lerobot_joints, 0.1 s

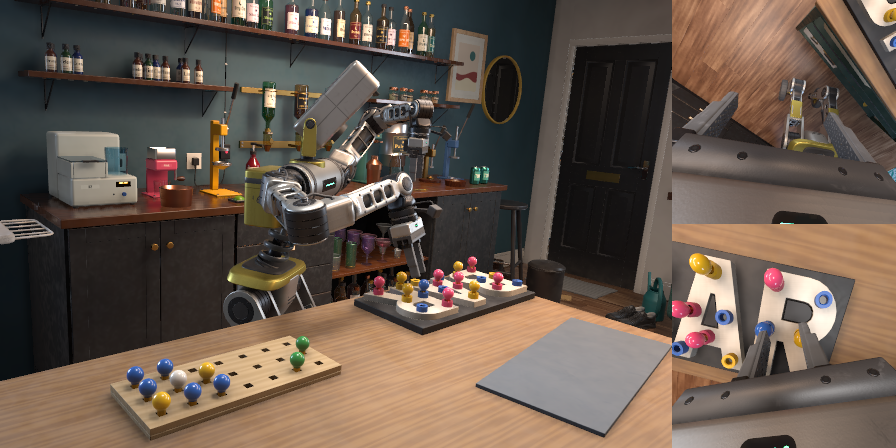R joints 82 58 -72 126 -106 95 71, 420 -218 109, 33 -3 -94, -11 -99 -1, 37. L joints -16 126 48 115 -47 97 -132, 314 254 284, 0 0 -100, 0 -100 0, 110. Torso joints 371. Base. Camera 619 -1512 473, -30 93 -20, 95 31 6
{"right_j1.pos": 82.2, "right_j2.pos": 57.9, "right_j3.pos": -72.2, "right_j4.pos": 125.5, "right_j5.pos": -105.7, "right_j6.pos": 95.1, "right_j7.pos": 70.7, "right_grip.pos": 34, "left_j1.pos": -15.6, "left_j2.pos": 125.8, "left_j3.pos": 48.2, "left_j4.pos": 114.6, "left_j5.pos": -46.6, "left_j6.pos": 97.5, "left_j7.pos": -132.1, "left_grip.pos": 100, "t1.pos": 371.2, "forward.pos": 0.0, "left.pos": 0.0, "turn_left.pos": 0.0}

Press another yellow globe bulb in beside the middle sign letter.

{"right_j1.pos": 80.7, "right_j2.pos": 67.9, "right_j3.pos": -70.5, "right_j4.pos": 128.8, "right_j5.pos": -104.3, "right_j6.pos": 94.6, "right_j7.pos": 70.8, "right_grip.pos": 34, "left_j1.pos": -15.6, "left_j2.pos": 125.9, "left_j3.pos": 48.2, "left_j4.pos": 114.7, "left_j5.pos": -46.6, "left_j6.pos": 97.5, "left_j7.pos": -132.1, "left_grip.pos": 100, "t1.pos": 371.2, "forward.pos": 0.0, "left.pos": 0.0, "turn_left.pos": 0.0}
